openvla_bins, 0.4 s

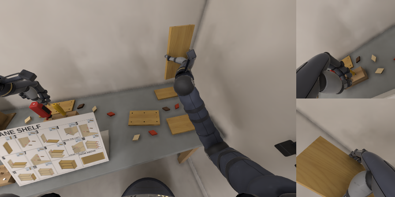R 142 -219 522, -42 -67 62, 91 -31 28, 96, tips 15 -11 121, 21 119 116, 4 119 116, -13 119 114, -28 112 97. L -444 12 453, -1 68 73, 33 69 -64, 0, tips 16 -41 125, 24 -56 126, 6 -52 125, -10 -40 64, -21 -40 58. Base. Head 0 47. Camera 673, 0 -68 -73

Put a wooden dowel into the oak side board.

128 128 128 128 128 128 255 128 128 128 128 128 128 128 128 128 128 128 128 128 128 128 198 105 150 128 128 128 0 128 128 128 128 128 128 128 128 128 128 128 128 128 128 128 128 128 128 128 128
